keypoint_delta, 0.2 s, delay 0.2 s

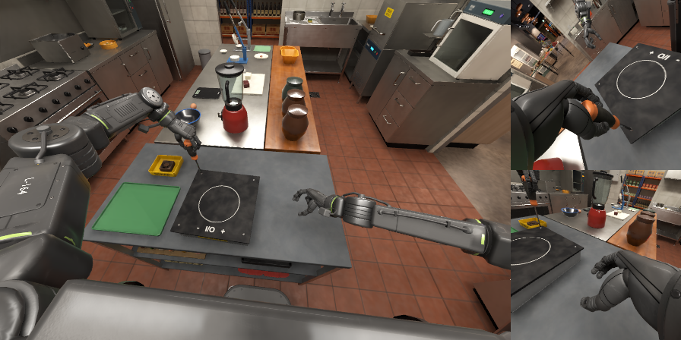R 153 551 274, -52 85 -5, -11 -1 99, 44, tips 13 11 105, 20 68 105, 6 68 105, -8 34 55, -18 33 50. L -254 470 482, 0 100 0, -98 0 18, 25, tips 14 -19 104, 21 -56 105, 5 -57 105, -9 -36 47, -18 -35 43. Base. Head 6 52. Camera 723, 0 78 62, 100 0 0

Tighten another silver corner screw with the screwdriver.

R500500501500501499500501499t500500500i500500500r500500499l500500500 L501493501514499494485499504t501481495i499509498m500510497r500500500l500500500 B500500500
